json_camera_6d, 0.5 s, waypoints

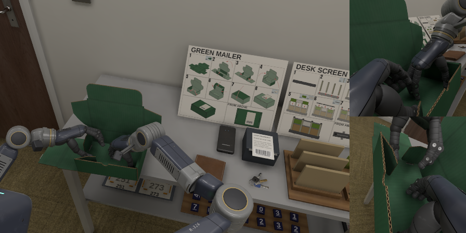R -190 163 987, -12 76 64, -74 -49 45, 77, tips 15 -1 124, 21 92 126, 4 92 124, -12 94 122, -27 95 107. L -275 114 955, 61 64 46, -63 75 -20, 42, tips 13 -19 125, 21 -76 125, 4 -75 125, -12 -76 122, -28 -78 109. Base. Camera 1568, 6 -73 -68
{"right": {"position": [-0.190, 0.163, 0.987], "rotation": [-0.656, 0.421, -0.626, -0.745, -0.494, 0.449], "gripper": 0.077, "thumb": [0.015, -0.001, 0.124], "index": [0.021, 0.092, 0.126], "middle": [0.004, 0.092, 0.124], "ring": [-0.012, 0.094, 0.122], "little": [-0.027, 0.095, 0.107]}, "left": {"position": [-0.275, 0.114, 0.955], "rotation": [0.476, 0.170, -0.863, -0.634, 0.746, -0.203], "gripper": 0.042, "thumb": [0.013, -0.019, 0.125], "index": [0.021, -0.076, 0.125], "middle": [0.004, -0.075, 0.125], "ring": [-0.012, -0.076, 0.122], "little": [-0.028, -0.078, 0.109]}, "base": [0.000, 0.000, 0.000]}

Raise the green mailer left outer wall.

{"right": {"position": [-0.189, 0.172, 0.994], "rotation": [-0.655, 0.413, -0.633, -0.746, -0.487, 0.454], "gripper": 0.076, "thumb": [0.015, 0.001, 0.124], "index": [0.021, 0.092, 0.126], "middle": [0.004, 0.093, 0.126], "ring": [-0.012, 0.093, 0.122], "little": [-0.028, 0.095, 0.107]}, "left": {"position": [-0.330, 0.092, 0.968], "rotation": [0.435, 0.234, -0.870, -0.524, 0.851, -0.033], "gripper": 0.059, "thumb": [0.016, -0.008, 0.124], "index": [0.021, -0.084, 0.125], "middle": [0.004, -0.084, 0.125], "ring": [-0.012, -0.084, 0.122], "little": [-0.027, -0.084, 0.109]}, "base": [0.000, 0.000, 0.000]}
